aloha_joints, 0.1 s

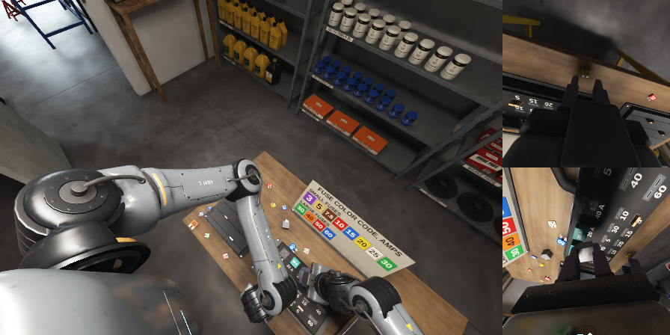R joints 67 27 -105 102 -55 -17 28, 355 -33 117, -6 26 -96, -77 -63 -12, 27. L joints 52 8 -112 103 -71 -43 23, 183 2 51, 0 -1 -100, -31 95 -1, 30. Torso joints 738. Base. Camera 196 55 894, 26 40 -88, 84 -55 0
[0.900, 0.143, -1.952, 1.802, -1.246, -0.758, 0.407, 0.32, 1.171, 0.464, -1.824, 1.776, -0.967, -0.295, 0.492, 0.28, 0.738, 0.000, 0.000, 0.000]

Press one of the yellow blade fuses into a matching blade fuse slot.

[0.897, 0.130, -1.954, 1.789, -1.253, -0.753, 0.404, 0.32, 1.262, 0.413, -1.917, 1.765, -1.002, -0.287, 0.178, 0.00, 0.737, 0.000, 0.000, 0.000]
